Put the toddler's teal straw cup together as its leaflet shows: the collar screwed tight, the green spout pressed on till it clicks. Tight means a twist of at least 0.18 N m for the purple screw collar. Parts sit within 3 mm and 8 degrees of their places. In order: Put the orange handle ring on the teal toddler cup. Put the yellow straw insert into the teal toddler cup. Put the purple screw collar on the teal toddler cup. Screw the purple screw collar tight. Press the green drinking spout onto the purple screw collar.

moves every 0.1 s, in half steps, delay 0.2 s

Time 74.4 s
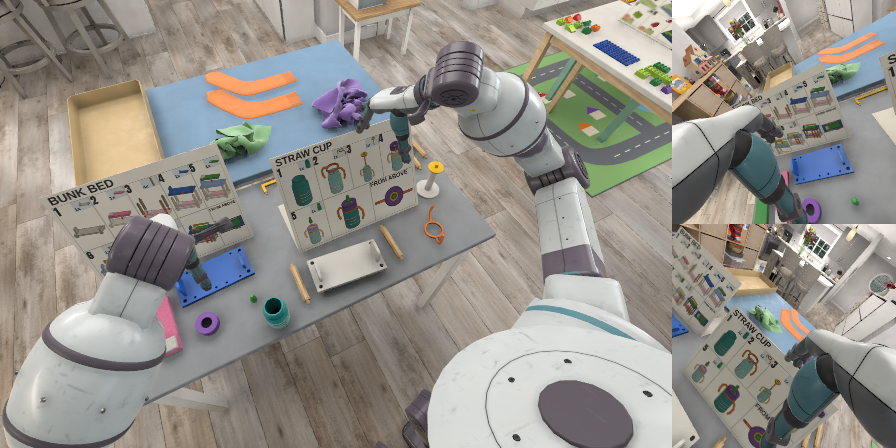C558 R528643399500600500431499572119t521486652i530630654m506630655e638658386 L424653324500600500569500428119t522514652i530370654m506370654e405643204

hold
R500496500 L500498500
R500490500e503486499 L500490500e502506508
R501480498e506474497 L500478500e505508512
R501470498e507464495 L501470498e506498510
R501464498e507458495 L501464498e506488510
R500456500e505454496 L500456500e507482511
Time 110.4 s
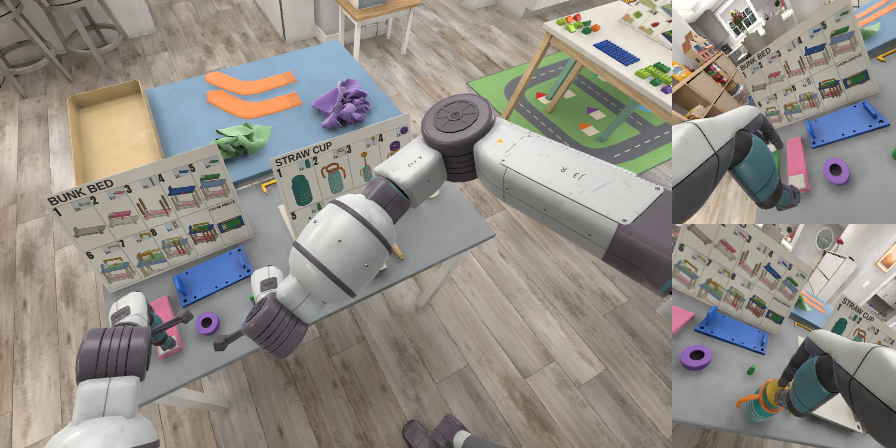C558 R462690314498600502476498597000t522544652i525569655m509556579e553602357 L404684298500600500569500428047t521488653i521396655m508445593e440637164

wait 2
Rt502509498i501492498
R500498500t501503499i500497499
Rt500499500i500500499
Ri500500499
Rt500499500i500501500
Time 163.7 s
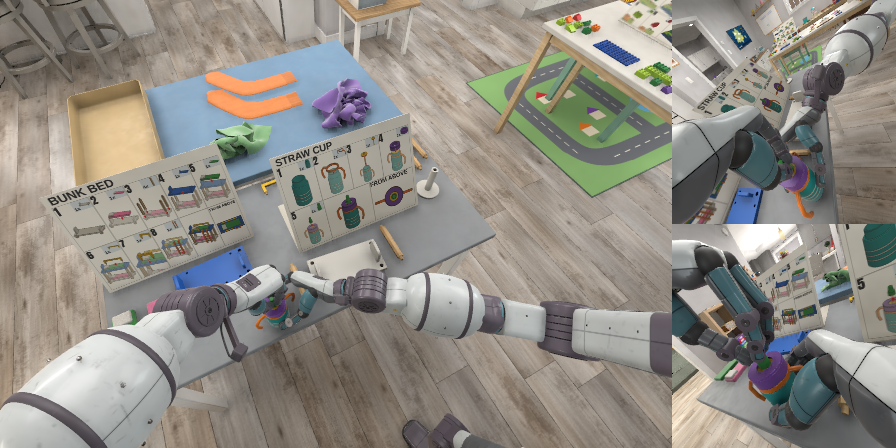C558 R462710316429550451443500582052t522519653i530591655m506592654e629684298 L464687313504600505441506419000t521453653i530434654m506431655e419575198

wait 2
Lt499496499i500501500m500503499
L501496498t500501500i500501500m500501500
Li500499500m500499500
Rt501521497i499488498m500493499 Lt500501500
Rt500507499i500496499m500498499 Lt500501500i500498500m500499500
R502500501t500499500i500501500m500501500 Li500498500m500499500
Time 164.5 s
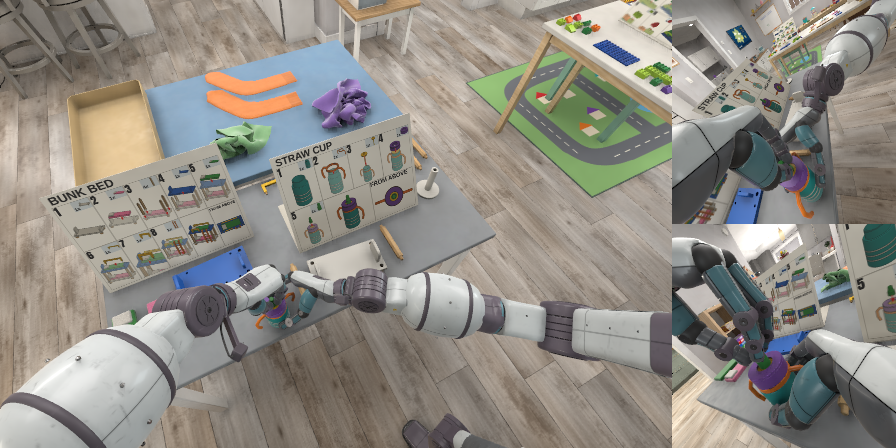C558 R462710316429550451443500582052t522519653i530591655m506593654e629684298 L464687313504600505441506419003t521455653i530433654m505430655e419575198

L500494500t500505500i500494500m500494499
Rm500501500 L500486500t500508500i500489500m500490499
Rt500499500i500501500m500501500 L498474499t500508500
R500498500t500498500i500503500m500503500 L497464494
R505494503t500495500i500509500m500506500 L495446488e498468476
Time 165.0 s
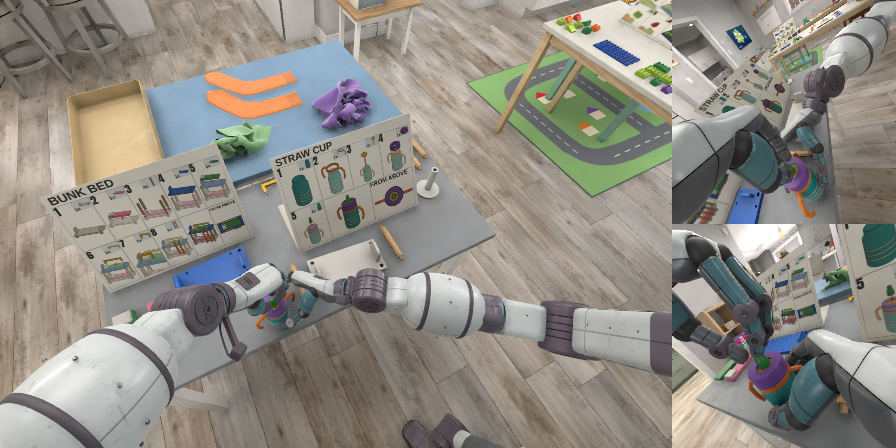C558 R463710316429550451443500582057t522517653i530593655m506594654e629684298 L464685313504600504441506419017t521461653i530424654m505422654e419573197

R514490508t500493500i500511500m500509500 L493434480e499460465
R526484515t500492500i500511500m500511500 L489428471e500460452
R535474523t500492500i500510500m500510500 L486426464i500499500e501466443
R543470529t500495500i500506500m500507500 L489436463e501474445
R549466535 L489444471e501478454
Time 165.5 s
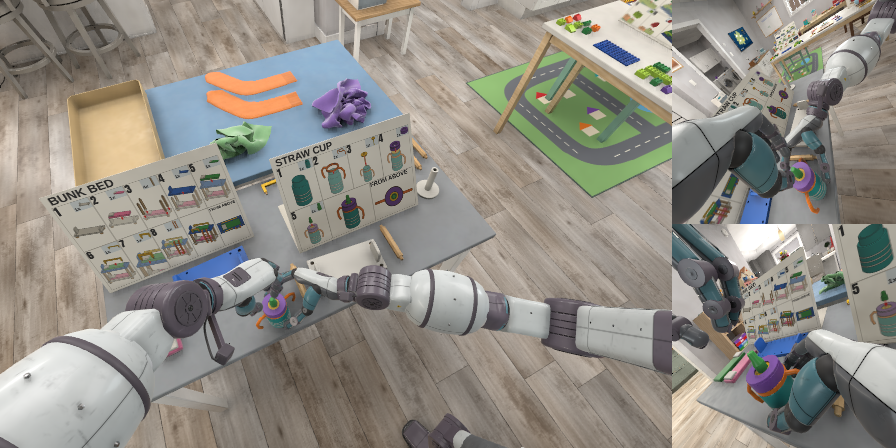C558 R466707318429550451443500582077t522509654i530606655m506606654e634682301 L462668308503600505441506419023t521464653i530421654m505419654e419564186

R557460537 L490460481e502484469
R562458536 L495478488e502492480
R567450541 L498488496e502496492
R572450539
R571454534 L500502500
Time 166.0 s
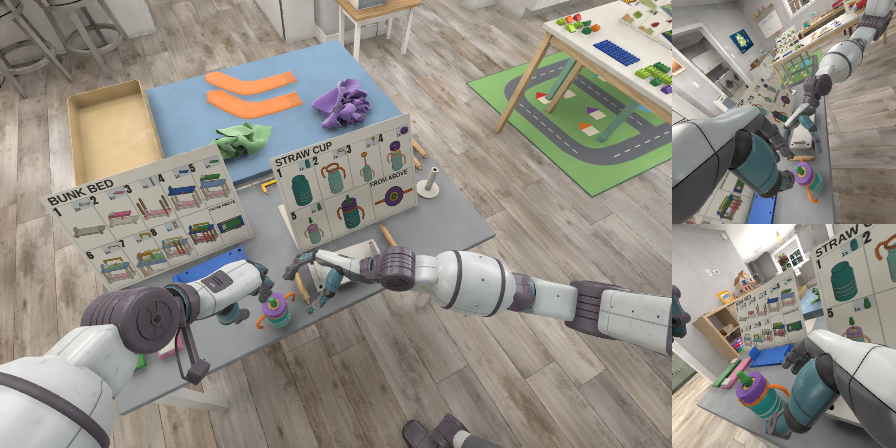C558 R481697328429550451443499582085t522505653i530610655m506611654e650674311 L460657302503600505441506419024t521464653i530420654m505419654e420560178

R561454531
R543466522
R527482513
R510492506
hold
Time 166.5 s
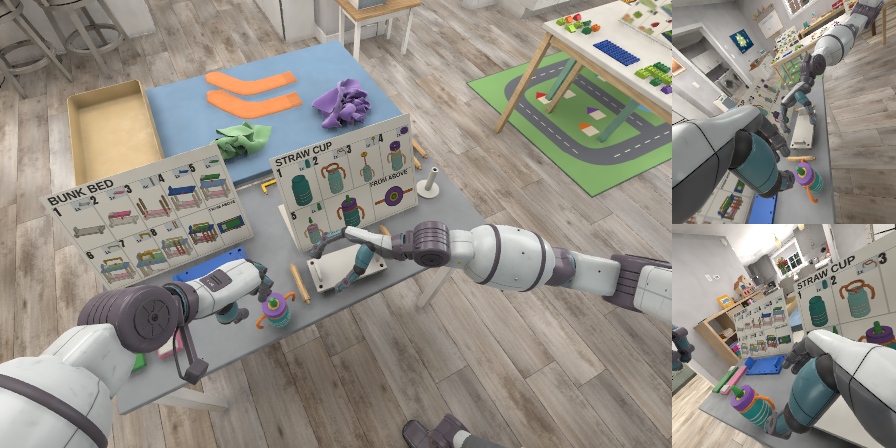C558 R497686336429550451443500582085t522505653i530610655m506611654e664663318 L460657302504600504441506419024t521464653i530420654m505419654e420560178

hold
hold
hold
hold
hold
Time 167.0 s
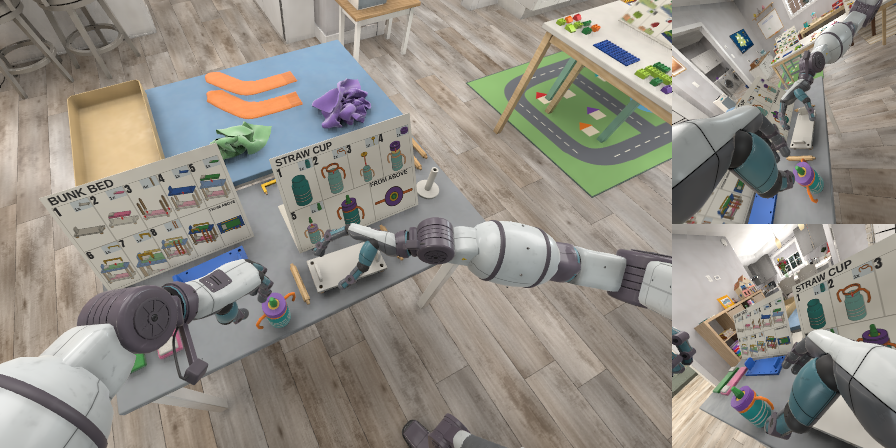C558 R498685336429550451443500582085t522505653i530610655m506611654e665662319 L460657302504600504441506419024t521464653i530420654m505419654e420560178

hold
hold
hold
hold
hold
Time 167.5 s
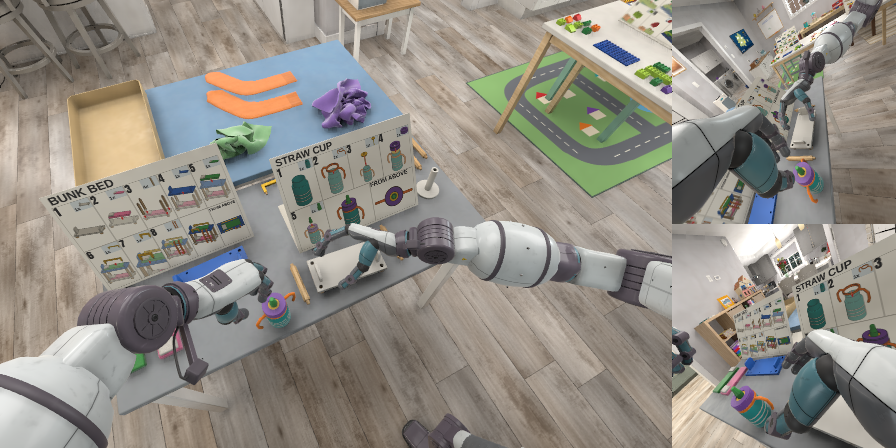C558 R498685336429550451443500582085t522505653i530610655m506611654e665662319 L460657302504600504441506419024t521464653i530420654m505419654e420560178

done
